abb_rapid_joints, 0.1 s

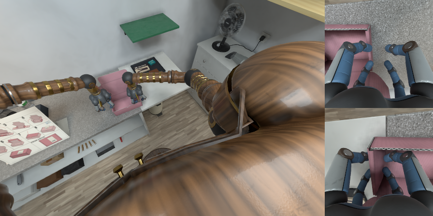R joints 37 57 -96 94 51 -89 19, 665 -116 31, 7 -6 -100, 76 65 1, 47, tips 0 -39 177, 31 0 176, 1 28 177, -39 0 177. L joints 29 92 -121 96 82 -61 21, 686 136 97, 6 6 -100, -65 76 1, 56, tips 0 37 179, 38 0 179, 0 -38 179, -37 0 178. Torso joints 524. Base. Camera 92 -33 849, 40 -24 -88, -51 -86 0
T_ROB_R: MoveAbsJ [37.5,57.0,-95.8,94.5,51.1,-88.5,18.8], vmax, fine, tool0;
T_ROB_R: g_MoveTo 46.9;
T_ROB_R: Set_thumb [0.0,-38.7,177.0];
T_ROB_R: Set_index [30.9,0.3,176.3];
T_ROB_R: Set_middle [0.7,27.8,176.7];
T_ROB_R: Set_ring [-38.8,-0.3,177.0];
T_ROB_L: MoveAbsJ [29.3,91.5,-120.7,96.4,82.3,-61.3,20.8], vmax, fine, tool0;
T_ROB_L: g_MoveTo 56.3;
T_ROB_L: Set_thumb [0.0,37.5,178.6];
T_ROB_L: Set_index [38.4,-0.3,178.8];
T_ROB_L: Set_middle [-0.3,-38.4,178.9];
T_ROB_L: Set_ring [-37.1,0.0,178.3];
Set_torso [523.8];
Set_base [0.0,0.0,0.0];

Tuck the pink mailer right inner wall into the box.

T_ROB_R: MoveAbsJ [40.6,55.7,-95.3,95.5,52.0,-85.6,16.4], vmax, fine, tool0;
T_ROB_R: g_MoveTo 44.8;
T_ROB_R: Set_thumb [0.0,-38.6,177.0];
T_ROB_R: Set_index [31.2,-0.4,176.0];
T_ROB_R: Set_middle [-0.4,25.5,175.8];
T_ROB_R: Set_ring [-38.6,-0.2,177.0];
T_ROB_L: MoveAbsJ [28.5,91.1,-121.7,96.4,80.6,-61.1,22.4], vmax, fine, tool0;
T_ROB_L: g_MoveTo 56.5;
T_ROB_L: Set_thumb [0.0,37.3,179.0];
T_ROB_L: Set_index [60.6,0.7,185.7];
T_ROB_L: Set_middle [-0.2,-38.4,178.8];
Set_torso [522.9];
Set_base [0.0,0.1,0.0];
